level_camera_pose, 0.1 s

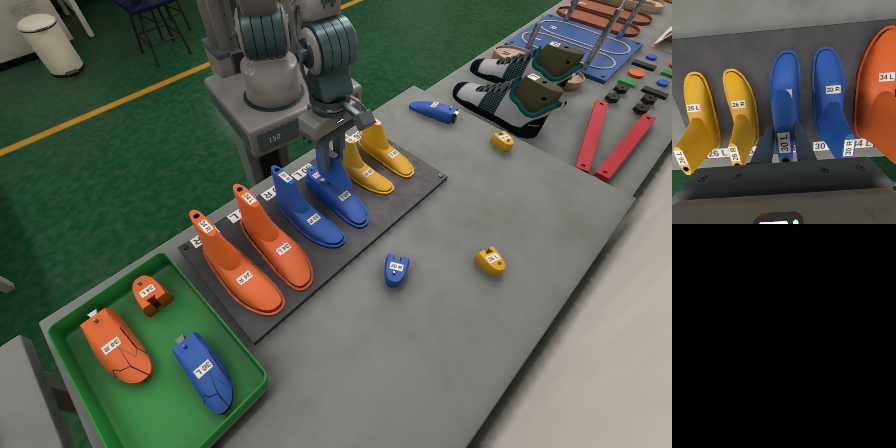R -15 465 497, -1 100 0, -72 0 -70, 26. Base. Camera 563, -1 81 59, 100 1 0
R496616374499600500428500430026 B500500500

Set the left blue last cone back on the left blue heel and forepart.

R490617379499600500428500430000
